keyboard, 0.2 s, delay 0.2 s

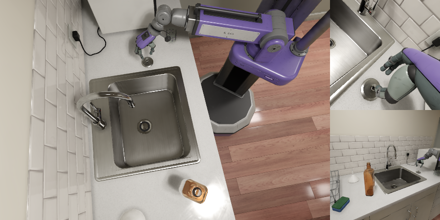R -103 907 612, 2 100 -5, -93 1 -37, 35, tips 15 22 122, 24 73 123, 6 73 123, -9 31 78, -19 32 71. Camera 1911, -1 95 32, 100 1 0

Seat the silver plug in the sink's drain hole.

> f2 w1
